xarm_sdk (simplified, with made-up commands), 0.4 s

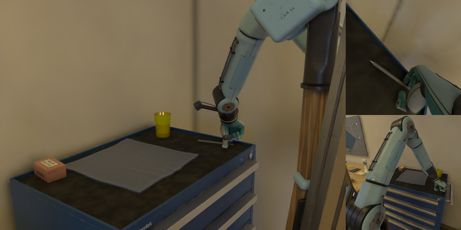R 776 156 -3, -1 0 -100, 87 -49 -1, 11, tips 17 29 106, 17 66 108, 6 44 74, -10 40 66, -21 39 60. Camera -412 508 449, 96 -12 -26, -13 -99 -1
arm.set_servo_cartesian([775.8, 155.9, -3.4, -179.6, 0.1, 60.4])
arm.set_gripper_position(99)
arm.move_thumb(17.2, 28.5, 106.4)
arm.move_index(17.4, 65.7, 107.7)
arm.move_middle(6.1, 43.8, 74.5)
arm.move_ring(-9.9, 40.2, 66.1)
arm.move_little(-21.5, 39.1, 59.6)

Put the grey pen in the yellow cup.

arm.set_servo_cartesian([774.3, 156.7, -4.5, -179.6, 0.1, 60.4])
arm.set_gripper_position(100)
arm.move_thumb(17.5, 28.7, 106.3)
arm.move_index(17.4, 64.8, 107.6)
arm.move_middle(6.0, 44.1, 74.1)
arm.move_ring(-9.8, 40.2, 66.5)
arm.move_little(-21.0, 38.8, 60.2)
